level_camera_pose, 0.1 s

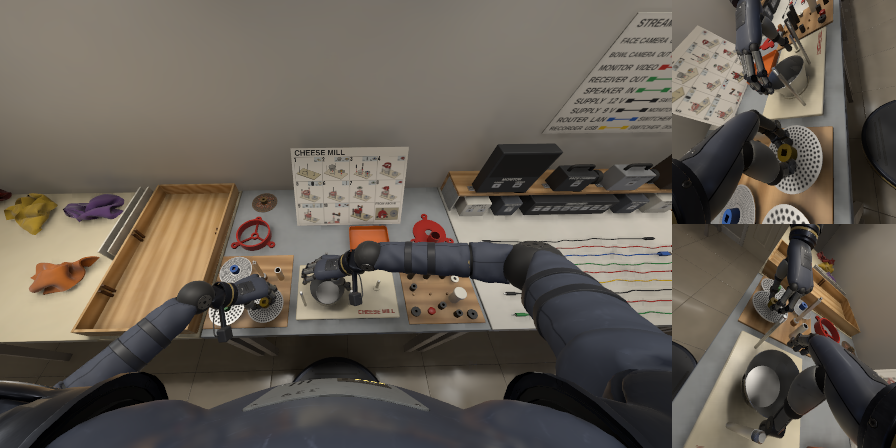R -29 691 265, -2 100 0, -99 -2 17, 96, tips 15 -21 118, 21 115 119, 4 115 120, -12 115 117, -27 110 98. L -217 711 217, 0 100 0, -82 0 -57, 20, tips 15 -28 124, 24 -62 125, 6 -64 125, -10 -41 56, -22 -42 51. Base. Head 0 54. Camera 1625, 0 81 58, 100 0 0
R493673316498600500401498517096t500500500i500500500m500500500r500500500l500500500 L446678304500600500418500443020t500500500i500500500m500500500r500500500l500500500 B500500500 E500500

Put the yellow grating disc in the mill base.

R497663317500600500402499520096t500501500m500500501l499503498 L448666304500600500418500443006t501487496i499507498m501507497r500499499l501500500
